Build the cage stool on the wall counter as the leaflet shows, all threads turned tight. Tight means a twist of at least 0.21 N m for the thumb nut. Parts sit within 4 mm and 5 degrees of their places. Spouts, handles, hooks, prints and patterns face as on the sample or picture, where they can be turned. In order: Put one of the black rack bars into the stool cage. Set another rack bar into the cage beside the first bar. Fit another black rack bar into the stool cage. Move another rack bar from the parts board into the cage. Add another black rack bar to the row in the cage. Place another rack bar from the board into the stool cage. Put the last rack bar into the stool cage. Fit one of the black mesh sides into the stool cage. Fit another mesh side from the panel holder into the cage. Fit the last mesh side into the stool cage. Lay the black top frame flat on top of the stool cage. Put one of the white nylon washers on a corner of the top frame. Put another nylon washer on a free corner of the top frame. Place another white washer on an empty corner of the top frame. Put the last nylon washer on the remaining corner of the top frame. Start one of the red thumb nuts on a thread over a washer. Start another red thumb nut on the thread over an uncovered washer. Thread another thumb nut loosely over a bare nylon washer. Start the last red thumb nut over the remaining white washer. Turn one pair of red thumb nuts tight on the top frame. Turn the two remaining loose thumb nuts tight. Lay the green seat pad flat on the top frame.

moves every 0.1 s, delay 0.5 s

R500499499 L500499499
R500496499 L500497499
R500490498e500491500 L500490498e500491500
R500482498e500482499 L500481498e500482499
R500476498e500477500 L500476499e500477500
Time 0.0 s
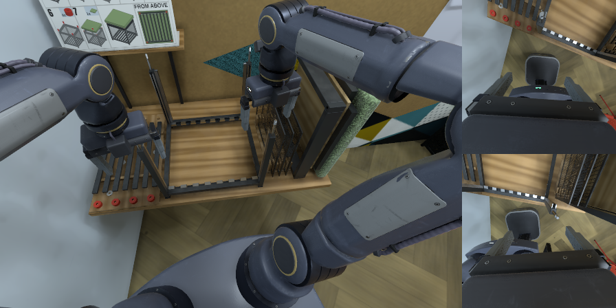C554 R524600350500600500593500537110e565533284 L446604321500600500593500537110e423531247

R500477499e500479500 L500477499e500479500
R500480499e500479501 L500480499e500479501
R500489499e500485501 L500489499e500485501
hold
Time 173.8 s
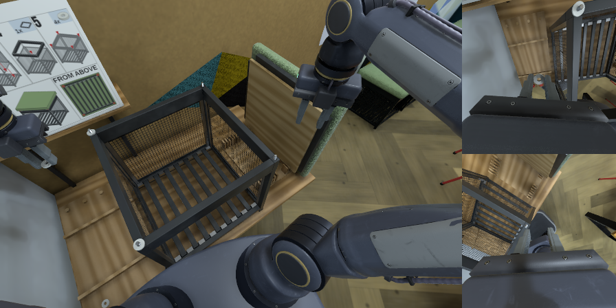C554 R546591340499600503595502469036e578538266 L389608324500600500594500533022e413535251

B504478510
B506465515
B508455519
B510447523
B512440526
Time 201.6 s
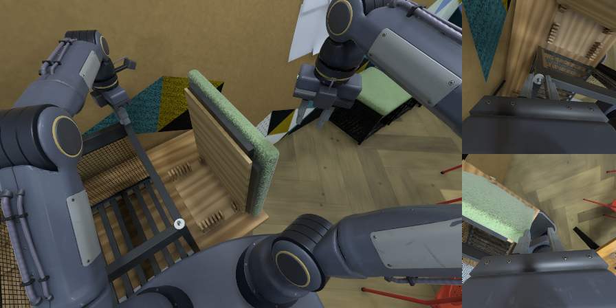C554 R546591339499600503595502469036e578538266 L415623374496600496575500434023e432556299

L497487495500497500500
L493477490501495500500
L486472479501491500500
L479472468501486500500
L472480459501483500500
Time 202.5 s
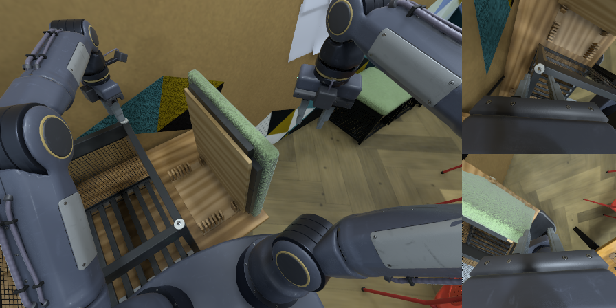C554 R546591339499600503595502469036e578538266 L412614369496600496580501440036e431552295

L468497453501482500500
L468497453500482501500
L468497454500482501500e495491472
L468497453501482500500e495493472
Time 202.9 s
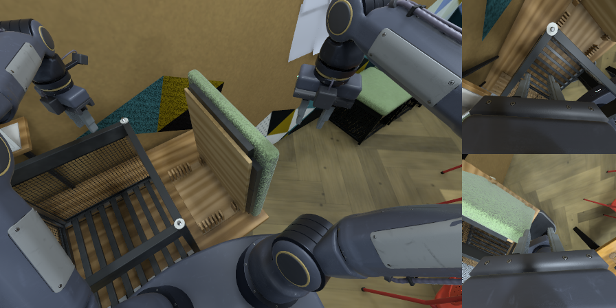C554 R546591339499600503595502469036e578538266 L400609352497600497593501463036e427541280

L468497453501482500500
L468497452500481500500
L469497454500482500500
L469497454500482500500
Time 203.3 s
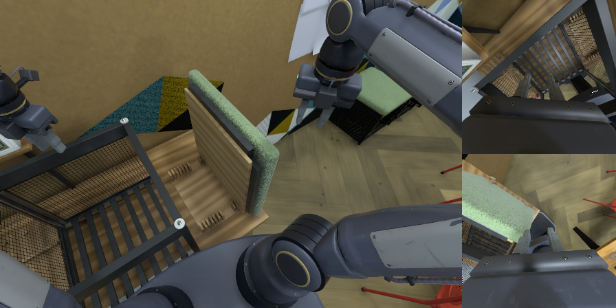C554 R546591340499600503595502469036e578538266 L386608332498600498599502489036e422536265

L468497453501481500500
L468497452501481500500
L471498457500484500500
L482498472500490500500
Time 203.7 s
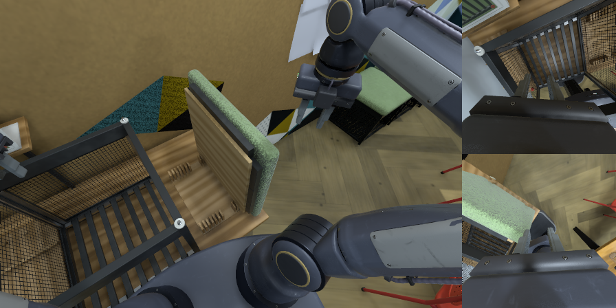C554 R546591340499600503595502469036e578538267 L372607313498600498599502517036e420533253

L494499490500496501500
L500499499
hold
hold
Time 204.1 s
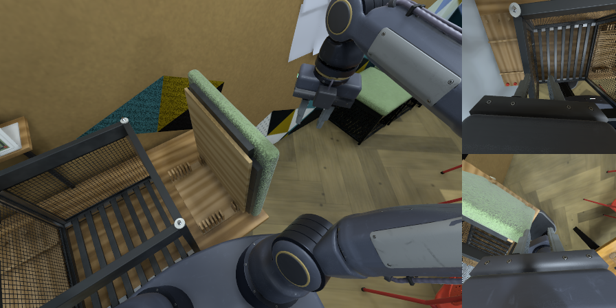C554 R546591340499600503595502469036e578538267 L358606294499600499590501543036e417533244

hold
L501499500
L502499501
hold
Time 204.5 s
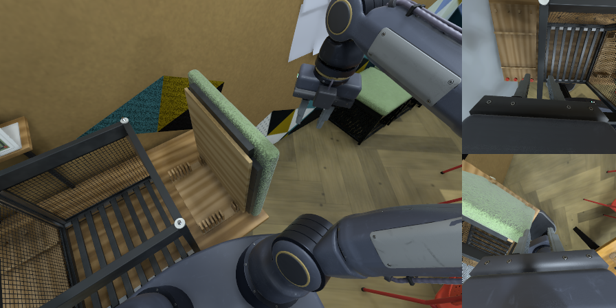C554 R546591340499600503595502469036e578538267 L353605287499600499586502551036e417533242

hold
L500500499
hold
L494501489500496500500
L482503470500489500500
L475507455501483500500
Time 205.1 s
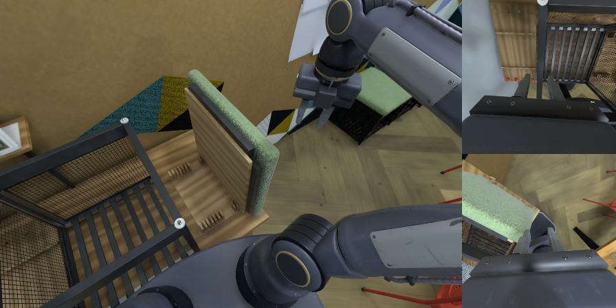C554 R546591340499600503595502469036e578538267 L354605287499600499586502551036e417533242

L475513450501481499500
L480520453501481499500
L484527456500482500500
L489534457500482500500
L494538461500482500500
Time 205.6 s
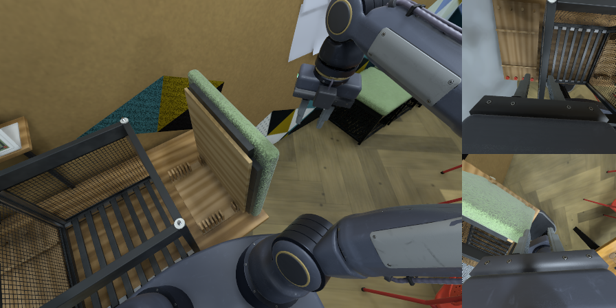C554 R546591340499600503595502469036e578538266 L350606282499600499582502557036e416533241

L499542464500485500500e489505511
L502545467500490501500e487507512
L504547470500495501500
L506547471
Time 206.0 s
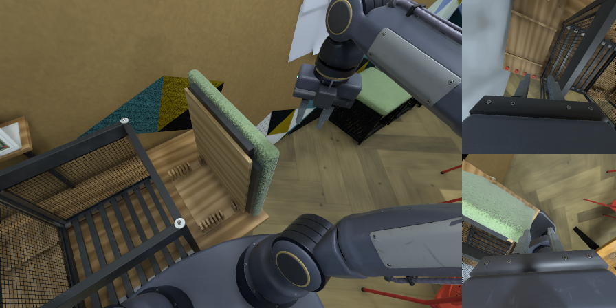C554 R546590340499600503595502469036e578538267 L341615262500600500563500578036e413534241

L506547472
L506547472500500500500
L506547472
L506547473
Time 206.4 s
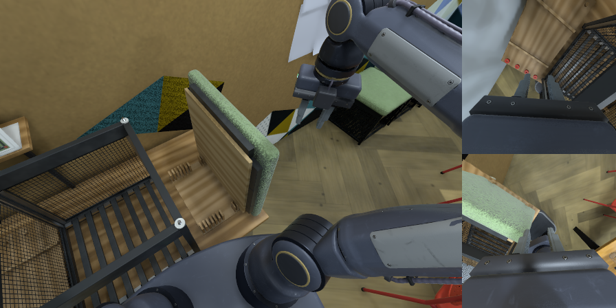C554 R546591340499600503595502469036e578538267 L339633247500600500545500589036e408537246

L506547473
L507547472
L506546472
L506546473
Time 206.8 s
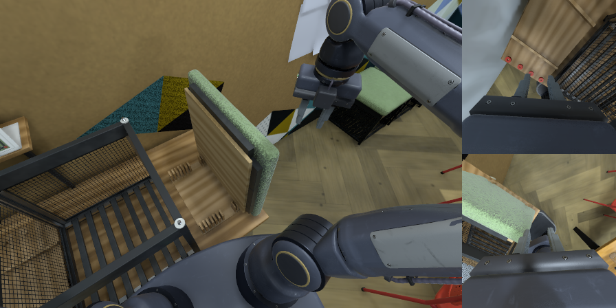C554 R546591340499600503595502469036e578538267 L342653234500600500544500590036e398543249

L506545474e474532482
L506543476e476533481
L504537481
L503531486
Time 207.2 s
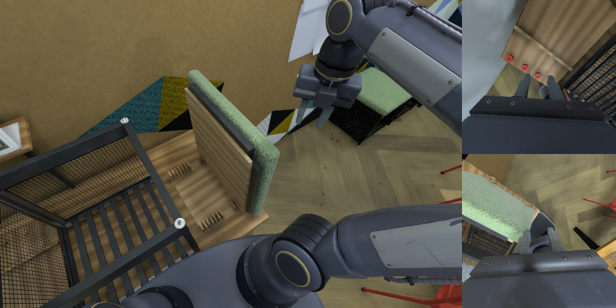C554 R546591340499600503595502469036e579538267 L344674223500600500544500590036e385554247

L502526491
L502522493
L502515495
hold
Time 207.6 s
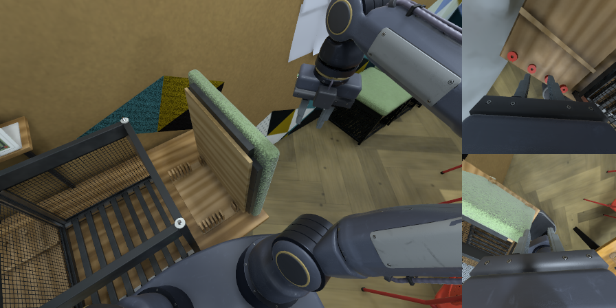C554 R546591340499600503595502469036e579538267 L346694212500600500544500590036e373567239

L501500500
hold
hold
L501507500
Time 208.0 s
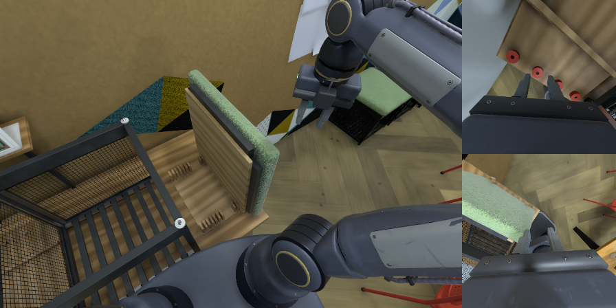C554 R546591340499600503595502469036e579538267 L347707207500600500544500590036e368577233

L501515500
L501519500
L500516499
L501509500
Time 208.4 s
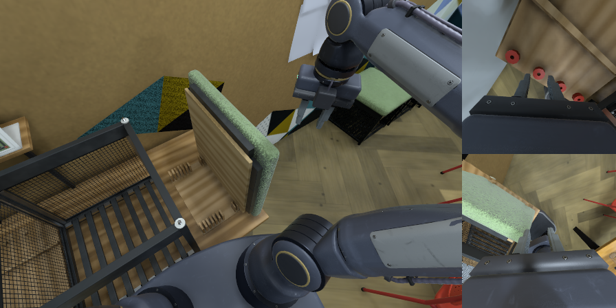C554 R546591340499600503595502469036e579538267 L347708206500600500544500590036e368579232

hold
hold
hold
hold
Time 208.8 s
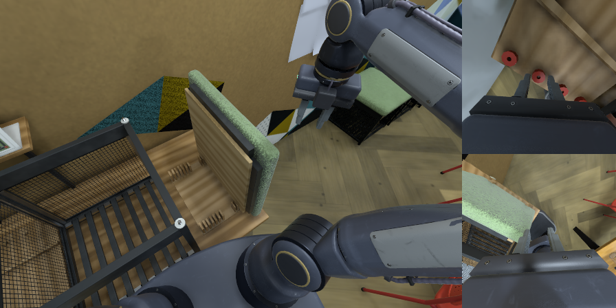C554 R546591340499600503595502469036e579538267 L347714206500600500544500590036e366583231

L500500500500500500488
hold
hold
hold
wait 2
